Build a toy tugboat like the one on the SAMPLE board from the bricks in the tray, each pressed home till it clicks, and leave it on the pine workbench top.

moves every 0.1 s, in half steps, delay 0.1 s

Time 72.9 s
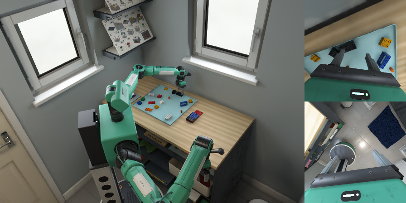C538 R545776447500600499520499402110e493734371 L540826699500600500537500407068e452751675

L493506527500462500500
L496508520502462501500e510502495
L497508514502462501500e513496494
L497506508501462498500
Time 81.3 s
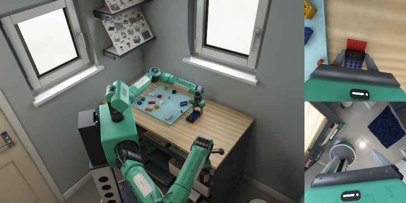C538 R545776446500600499520499402110e493734371 L568835634500600500574500433062e483751658

L497496501500500500510
hold
hold
hold
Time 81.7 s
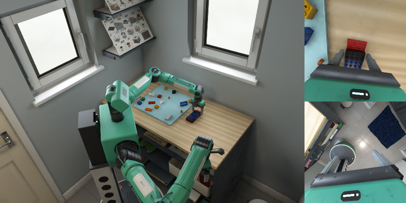C538 R545776446500600499520499402110e493734371 L568835634500600500574500433072e483751658

L498496499
L498484499e503492497
L498472499500500500465e499482497
L497476501
L497490501
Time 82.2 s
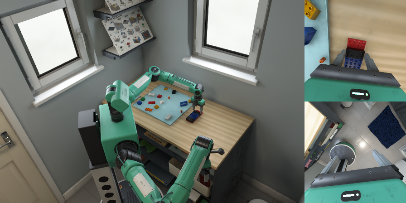C538 R545776446500600499520499402110e493734371 L568831634500600500574500433040e482748658

hold
L498500499
L494502494
L491504489
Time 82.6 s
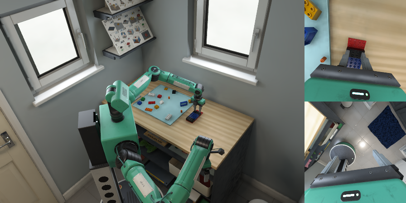C538 R545776447500600499520499402110e493734371 L568832633500600500574500433037e482748658

L492508491
L497514497
L497518501
L497520501
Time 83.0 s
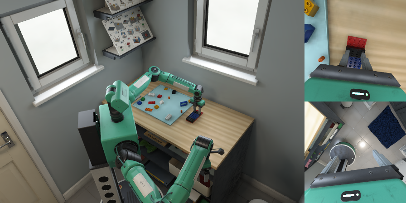C538 R545776446500600500520500402110e493734371 L567833632500600500574500433037e482749659

L497522501500500500500
hold
hold
L497508503
L497496503
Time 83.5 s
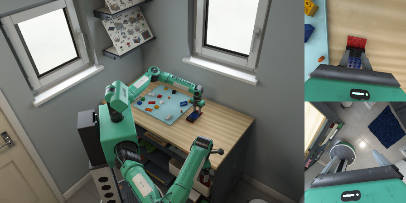C538 R545776446500600500520500402110e493734371 L567833632500600500574500433037e482749658

L497494501
L496490501
L489474503
L476460509500500500508
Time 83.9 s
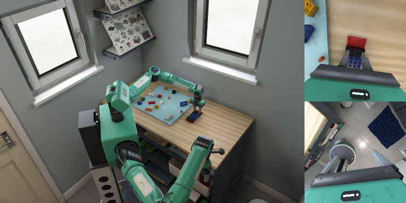C538 R545776447500600499520499402110e493734371 L567832632500600500574500433037e481748659

L446458522e454474529
L417470533
L398482540
L393492542
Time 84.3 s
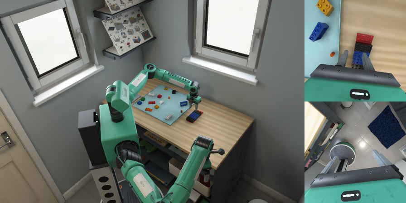C538 R545776446500600500520500402110e493734371 L555825637500600500574500433045e467744668

L393498542
L396498541e399508538
L394500540e399512531
L396498541e392514527
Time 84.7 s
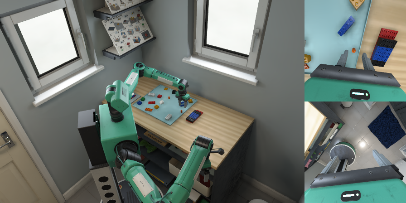C538 R545776447500600499520499402110e493734371 L533824646500600500574500433045e444747676

L394500540
L394500540
L394500540
L394500540
